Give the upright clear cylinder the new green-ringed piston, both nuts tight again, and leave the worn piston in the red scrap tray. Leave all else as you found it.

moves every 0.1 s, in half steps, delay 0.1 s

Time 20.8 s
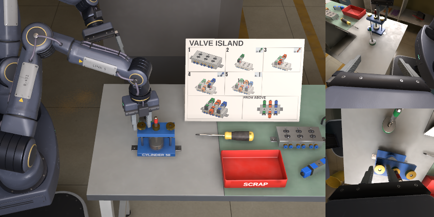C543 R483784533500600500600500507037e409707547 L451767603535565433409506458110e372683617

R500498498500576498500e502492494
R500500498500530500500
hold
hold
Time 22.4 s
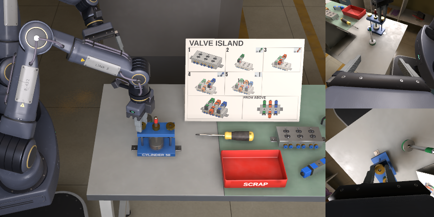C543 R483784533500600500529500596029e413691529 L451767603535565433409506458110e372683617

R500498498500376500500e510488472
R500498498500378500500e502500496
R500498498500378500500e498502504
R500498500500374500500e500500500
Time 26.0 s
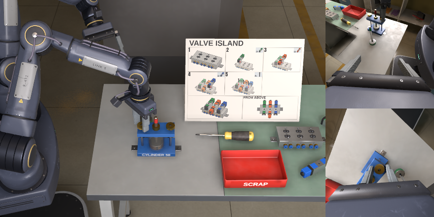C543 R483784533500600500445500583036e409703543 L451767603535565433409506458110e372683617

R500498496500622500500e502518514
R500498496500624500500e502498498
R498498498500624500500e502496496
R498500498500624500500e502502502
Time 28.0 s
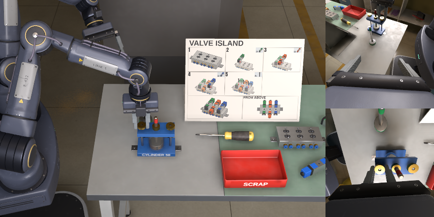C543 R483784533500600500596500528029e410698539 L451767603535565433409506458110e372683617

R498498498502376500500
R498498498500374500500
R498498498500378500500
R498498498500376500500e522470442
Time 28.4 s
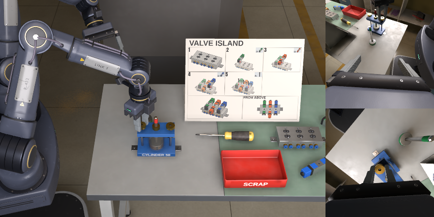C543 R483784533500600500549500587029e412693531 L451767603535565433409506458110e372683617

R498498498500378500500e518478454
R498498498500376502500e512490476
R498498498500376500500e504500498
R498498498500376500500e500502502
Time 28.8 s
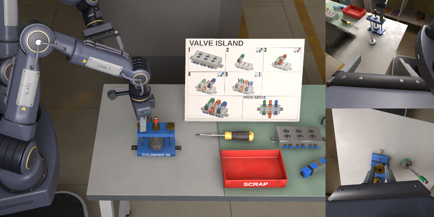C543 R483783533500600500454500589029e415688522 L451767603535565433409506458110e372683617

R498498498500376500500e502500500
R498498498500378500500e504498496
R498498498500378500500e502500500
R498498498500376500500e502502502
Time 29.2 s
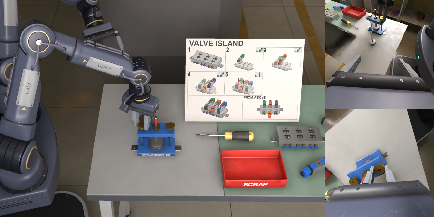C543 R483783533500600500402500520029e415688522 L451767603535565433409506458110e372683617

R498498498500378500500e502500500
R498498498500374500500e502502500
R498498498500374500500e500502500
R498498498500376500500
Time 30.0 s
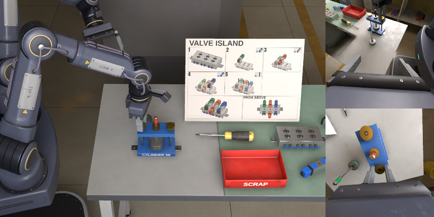C543 R483783533500600500487500401029e418685515 L451767603535565433409506459110e372683617

R498498498500466500500
hold
hold
hold
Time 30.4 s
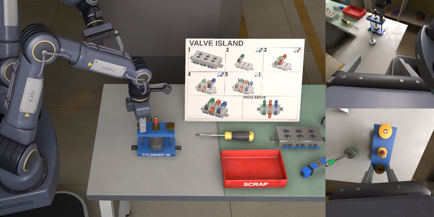C543 R483783533500600500522500402037e420684510 L451767603535565433409506458110e372683617

R498500498500550500500e486510536
R498500498500598500500
R498498500500622500500
R500498498500624500500
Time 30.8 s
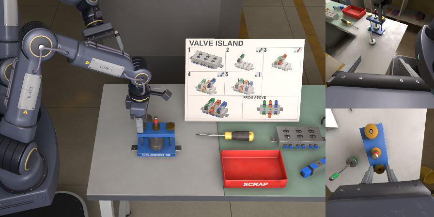C543 R483783533500600500478500402037e417686516 L451767603535565433409506458110e372683617

R500500498500626500500
R500500498500624500500
R498500498500622500500
R498500498500624500500e482534558
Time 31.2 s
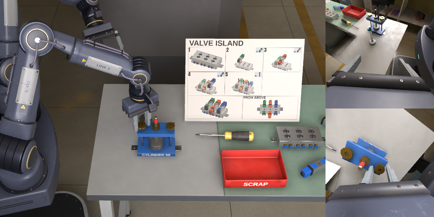C543 R483783533500600500410500456037e413690526 L451767603535565433409506458110e372683617

R498500498500622500500
R498498498500622500500
R498500498500622500500
R498500498500624500500
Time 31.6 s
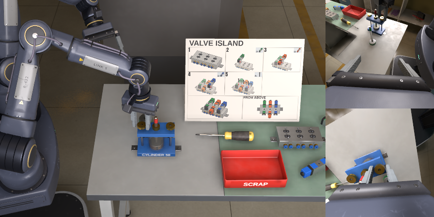C543 R483783533500600500409500541037e410697537 L451767603535565433409506458110e372683617

R500500498500622500500
R500498496500622500500
R498500498500624500500e498530526
R498500498502626500500e500512508
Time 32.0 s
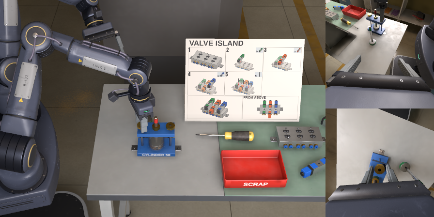C543 R483783533500600500474500596037e409705546 L451767603535565433409506458110e372683617

R498500498502622500500e502496496
R498498496500622500500e502498498
R500498498500626500500e502502502
R500500498500626500500e502500500
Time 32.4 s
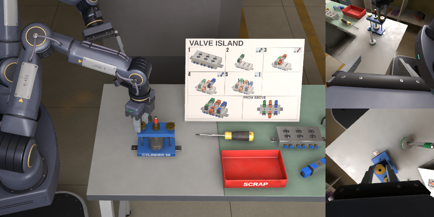C543 R483783533500600500566500575037e408707547 L451767603535565433409506458110e372683617

R498500498500624500500e502500500
R498500498500624500500e500498498
R498498498500622500500e500500500
R500498498500616500463e502496496
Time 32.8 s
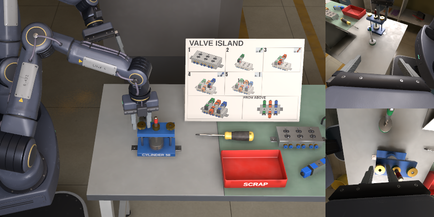C543 R483784533500600500600500496037e408707547 L451767603535565433409506458110e372683617

R500498498500574500500
R498500498500530498500e500494496
hold
hold
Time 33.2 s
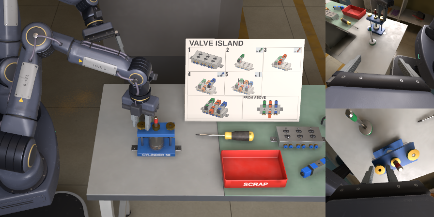C543 R483784533500600500593499463029e408705546 L451767603535565433409506459110e372683617

hold
R498498498502490500500
R498498498502450502500
R498498498500406502500
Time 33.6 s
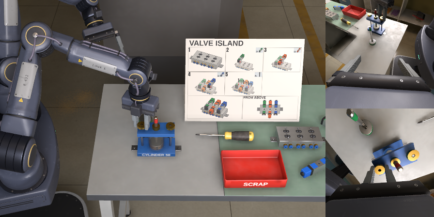C543 R483784533500600500595500469029e408705546 L451767603535565433409506458110e372683617

R498498498500382500500
R498498498500378500500
R498498498500378500500
R498498498500378500500
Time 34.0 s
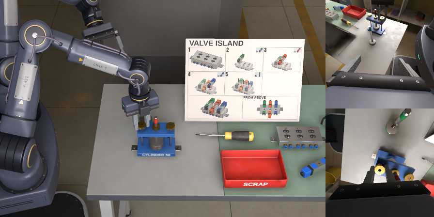C543 R483784533500600500587500549029e410698538 L451767603535565433409506458110e372683617

R498498498500378502500
R498498498500376502500
R498498498500376502500
R498498498500376500500
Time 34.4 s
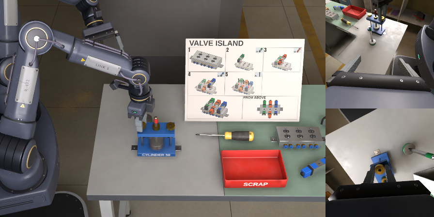C543 R483784533500600500508500600029e414689526 L451767603535565433409506458110e372683617

R500498498500374500500e512488472
R500498498500376500500e506498490
R498498498500378500500e500504504
R498498500500376500500e500502502
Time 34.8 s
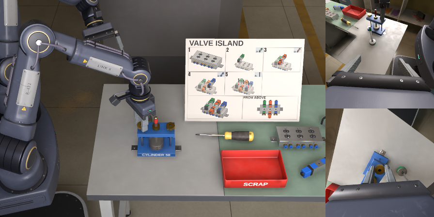C543 R483784533500600500436500576029e415688522 L451767603535565433409506458110e372683617

R498498500500376500500e502500500
R498498500500374500500e502500502
R498498500500374500500e500502502
R498498500500376500500e502500500
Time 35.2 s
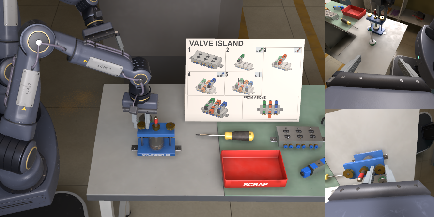C543 R483783533500600500401500487029e415688522 L451767603535565433409506458110e372683617

R498498500500376500500e500502500
R498498500500374500500e500500500
R498498500500376500500
R496498500500376500500
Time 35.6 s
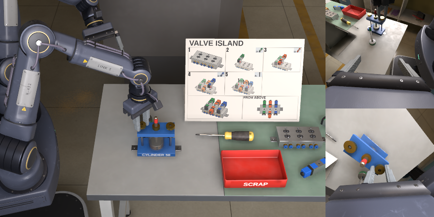C543 R484783533500600500446500416029e416687520 L451767603535565433409506459110e372683617

R496498498502382502500
R496498498500390502510
R496498498500422500508e520492462
R496498498500464500500
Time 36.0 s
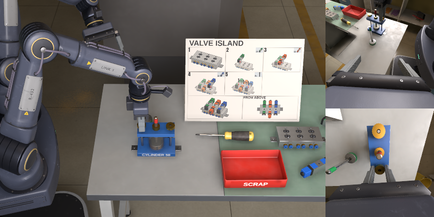C543 R484783533500600500514500401029e419685513 L451767603535565433409506458110e372683617

hold
hold
R498498498
hold
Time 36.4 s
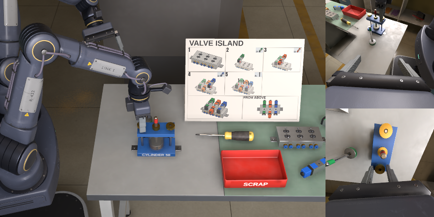C543 R483783533500600500522500402037e420684510 L451767603535565433409506458110e372683617

hold
R498500498502550500500e488508534
R498500498502598500500
R498498500500622500500
R500498498500622500500
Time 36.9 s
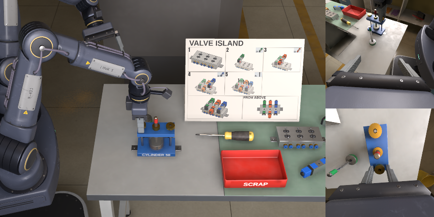C543 R483783533500600500488500401037e417685516 L451767603535565433409506458110e372683617

R500498498500624500500
R498500498500624500500
R498500498500622500500
R498500498500622500500
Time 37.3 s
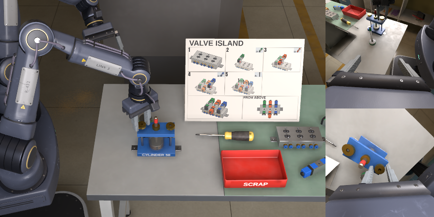C543 R483783533500600500415500447037e413690527 L451767603535565433409506458110e372683617

R498498498500624500500e486540556
R500498498500624500500
R500500498500622500500
R500500498502624500500e496532536
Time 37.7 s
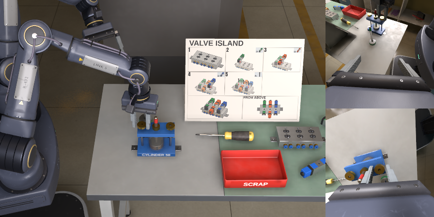C543 R483783533500600500405500530037e410697538 L451767603535565433409506458110e372683617

R498500498502624500500
R498498496500624500500
R498500496500622502500
R500500498500624500500e502516512
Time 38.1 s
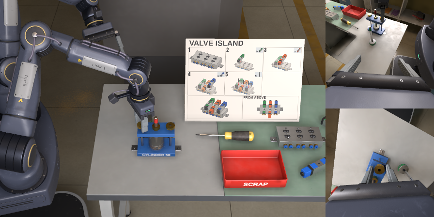C543 R483783533500600500474500597037e408707547 L451767603535565433409506458110e372683617

R500500498500622500500e502496494
R498498498502622500500e500494494
R498498498502624500500e500502502
R498498498500622500500e500500502
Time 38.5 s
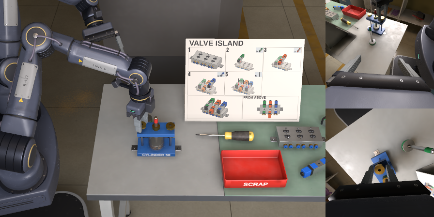C543 R483783533500600500549500587037e408706547 L451767603535565433409506458110e372683617

R498498498500624500500e502500500
R498500498500622500500e502500498
R498500498500626500500e502502500
R500498498500616500463e502496496
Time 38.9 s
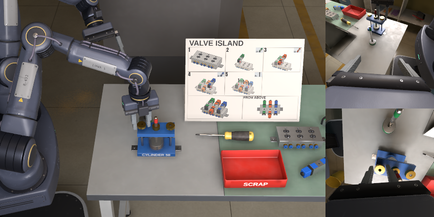C543 R483783533500600500598500518037e408706547 L451767603535565433409506458110e372683617

R500498498500576500500e502492494
hold
hold
hold
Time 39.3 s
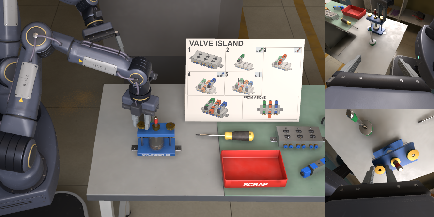C543 R484783533500600500593500463029e409706546 L451767603535565433409506458110e372683617

hold
R498498496500492500500
R498498496500452500500
R498498496500406500500
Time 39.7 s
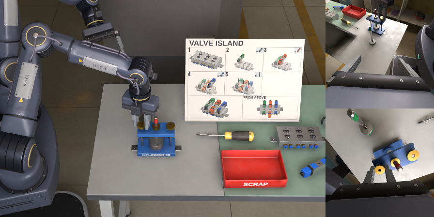C543 R483783533500600500595500469029e409705546 L451767603535565433409506458110e372683617

R498498496500382500500
R498498496500376500500
R498496496500376500500
R498496498502378500500
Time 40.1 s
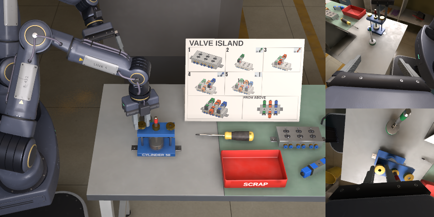C543 R483783533500600500587500548029e410698538 L451767603535565433409506458110e372683617

R498496498502376500500
R498496498500376500500
R500496498500376500500
R500494498500376500500
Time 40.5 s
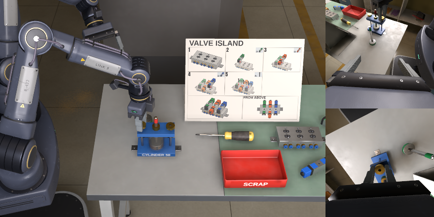C543 R483783533500600500517500598029e412691528 L451767603535565433409506458110e372683617

R500494498500378500500e510488472
R500494498500378500500e504496488
R500494498500374500500e502498496
R500492500500376500500e500498500
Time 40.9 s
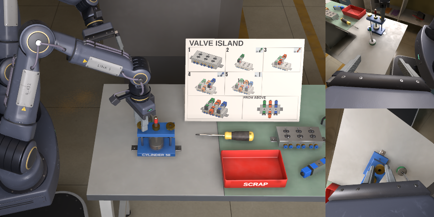C543 R483783533500600500435500576029e415688522 L451767603535565433409506458110e372683617

R498492500500376500500e498500502
R498492500500376500500e500500500
R498492500502376500500e498500500
R498492500502378500500e500500500
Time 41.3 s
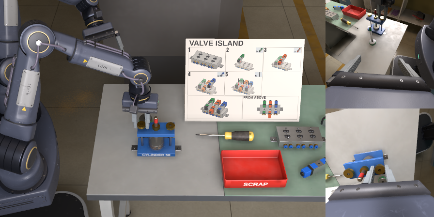C543 R483783533500600500400500499029e415688522 L451767603535565433409506458110e372683617

R498492500500374500500e500500500
R498492500500374500500e500498498
R498492500500376500500e506492482
R498498498500376500500e516486464
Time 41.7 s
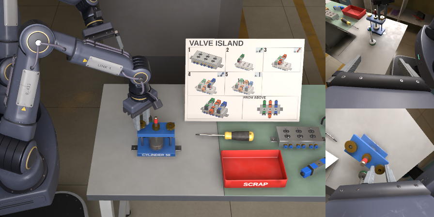C543 R483782533500600500447500415029e415687520 L451767603535565433409506458110e372683617

R498500498502382500500
R496500498502388500500
R498498498500424500500e520492458
R498498498500468500500
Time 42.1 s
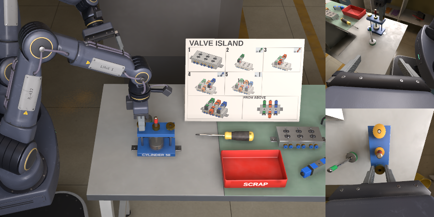C543 R483782533501600500515500401029e418684513 L451767603535565433409506458110e372683617

hold
hold
R498488498
R498478498
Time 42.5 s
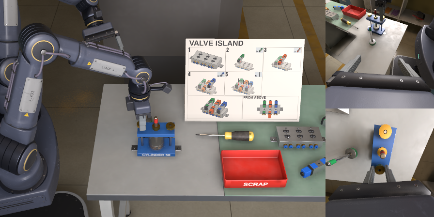C543 R483782533500600500521500402029e420684510 L451767603535565433409506458110e372683617

R498472498
R496474496500502500500
R488476490500520500500e478496508
R478480480500542500500e466494514
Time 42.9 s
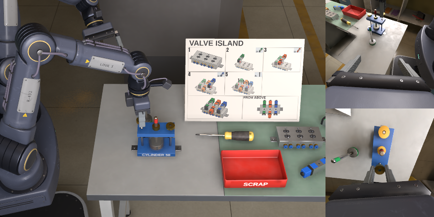C543 R483777532500600500516500401029e416682509 L451767603535565433409506458110e372683617

R464494468500570500500
R456510460500590500500
R456524458500604502500
R462530464500606502500
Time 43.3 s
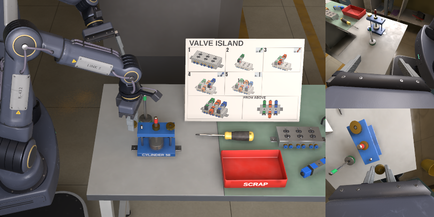C543 R476777526500600501466501406029e409681510 L451767603535565433409506459110e372683617

R468538470500608500500
R472544474498608500500
R476546478498606500500e490532566
R480550480500606500500e496538568
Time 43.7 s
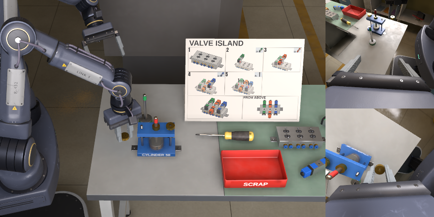C543 R469786521500600500410500456029e404683519 L451767603535565433409506458110e372683617

R482556484500608500500e504542568
R486560486500606500500e514548564
R490566490500600500500e522552562
R494564494500584500500e526550552
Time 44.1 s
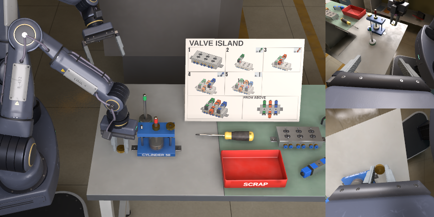C543 R466800518500600500408500539029e406695536 L451767603535565433409506458110e372683617

R496554496502552500500e528536534
R498538498e524520514
R498526498
R498516498500500500515
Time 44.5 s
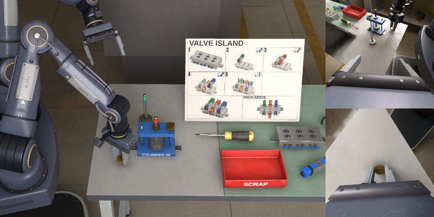C543 R466809517500600500419500559029e410700541 L451767603535565433409506458110e372683617

hold
R500502498
hold
hold
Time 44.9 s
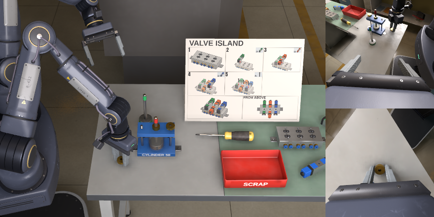C543 R466810517500600500419500559039e411701541 L451767603535565433409506458110e372683617

hold
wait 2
R498484498
R498464498500504500500
R500434500500520500500
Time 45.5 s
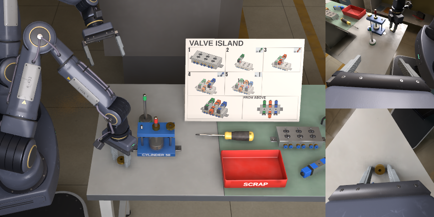C543 R466808517500600500419500559044e409699540 L451767603535565433409506458110e372683617

R502410500500542500496
R504390500500562500500e444496506
R508380500500574500500e452504512
R514378504500584500500e468512516
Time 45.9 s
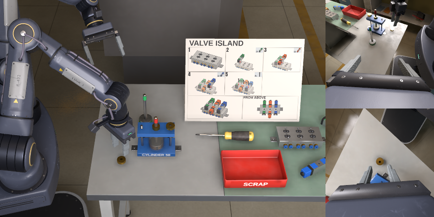C543 R467791518500600500438500578043e400698540 L451767603535565433409506459110e372683617

R520378506500592500500e488516516
R528380508500598502500e508520518
R534380510500602502500e528514512
R546388516500606502500e542496492
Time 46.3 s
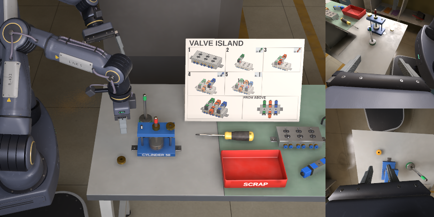C543 R471767519500600500495500600040e396700543 L451767603535565433409506458110e372683617

R558398520500606500500e552480472
R572418524500602500500e566480466
R582442528502598500500e580490468
R588482530502592500500
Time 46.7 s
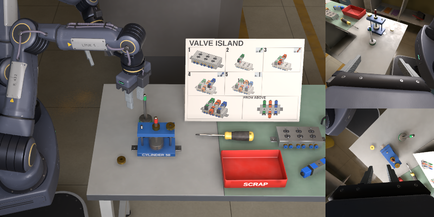C543 R484744525500600499570501571040e411698538 L451767603535565433409506458110e372683617

R584520530502584498500
R574562528500586498500
R562588522502586500500
R542592514502574500500
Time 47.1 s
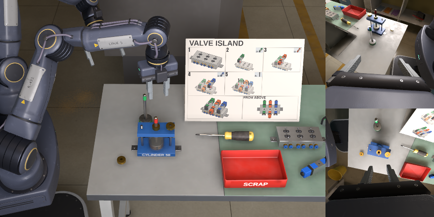C543 R499748530500600499597500524040e423705540 L451767603535565433409506458110e372683617

R526578508502556498500e520532514
R514570504500548498500e504478480
R508554504500536498500e498448458
R502524504e496462470
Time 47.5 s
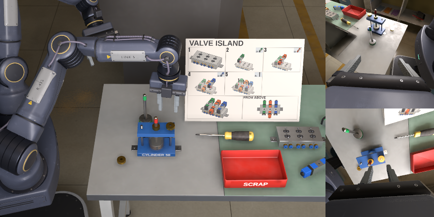C543 R506765533499600500598500479040e428711542 L451767603535565433409506458110e371683617

hold
R500498500
hold
hold
